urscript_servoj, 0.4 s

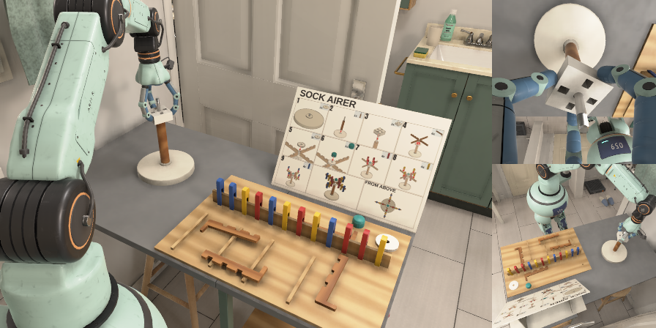R joints -5 47 59 -4 72 144, 628 41 1022, -6 -6 -100, -74 -66 8, 56, tips 0 -30 145, 33 19 146, -35 19 146. Torso joints 315. Base. Camera -402 -337 1540, 83 10 -55, 12 -99 0
servoj([-0.0867, 0.8275, 1.0360, -0.0627, 1.2604, 2.5208])
rq_move(154)
set_thumb([0.000, -0.030, 0.145])
set_index([0.033, 0.019, 0.146])
set_middle([-0.035, 0.019, 0.146])
set_torso([0.315])
set_base([0.000, 0.000, 0.0000])

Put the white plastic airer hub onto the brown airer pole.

servoj([-0.0868, 0.8279, 1.0347, -0.0625, 1.2617, 2.5206])
rq_move(75)
set_thumb([0.000, -0.069, 0.150])
set_index([0.054, 0.034, 0.150])
set_middle([-0.055, 0.034, 0.150])
set_base([0.000, 0.000, -0.0004])
